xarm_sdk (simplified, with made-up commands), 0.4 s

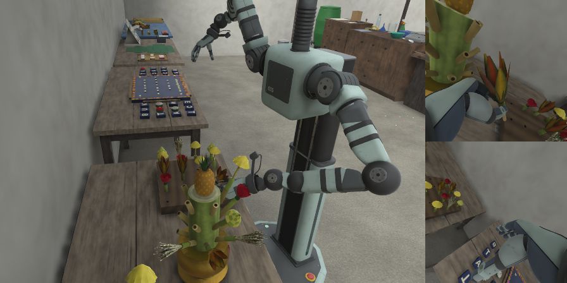R 181 -546 1159, 0 0 -100, 100 0 0, 81, tips 13 -10 103, 18 89 104, 3 90 105, -11 90 102. L 411 100 896, 21 -92 -32, -93 -29 22, 2, tips 13 -28 104, 13 -48 105, 6 -38 52, -8 -36 47. Base. Camera 803 849 1513, -39 -79 -47, -90 43 3
right.set_servo_cartesian([181.0, -545.8, 1158.8, -179.9, -0.1, 90.0])
right.set_gripper_position(850)
right.move_thumb(12.5, -10.3, 103.3)
right.move_index(17.8, 89.0, 104.3)
right.move_middle(3.3, 89.6, 105.3)
right.move_ring(-10.6, 89.9, 102.2)
left.set_servo_cartesian([410.7, 100.0, 896.1, 145.4, -67.0, -40.3])
left.set_gripper_position(22)
left.move_thumb(13.0, -28.4, 103.7)
left.move_index(13.3, -48.2, 105.2)
left.move_middle(5.6, -38.0, 52.4)
left.move_ring(-8.3, -35.8, 46.8)
base.move(0.0, 0.0, 0.0)

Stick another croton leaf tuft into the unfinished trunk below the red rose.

right.set_servo_cartesian([181.7, -546.0, 1158.7, -179.9, -0.1, 90.0])
left.set_servo_cartesian([383.2, 192.2, 890.7, 216.3, -74.6, -100.3])
left.set_gripper_position(0)
left.move_thumb(13.6, -36.8, 101.2)
left.move_index(14.2, -40.3, 102.5)
left.move_middle(5.6, -38.0, 52.3)
left.move_ring(-8.3, -35.9, 46.7)
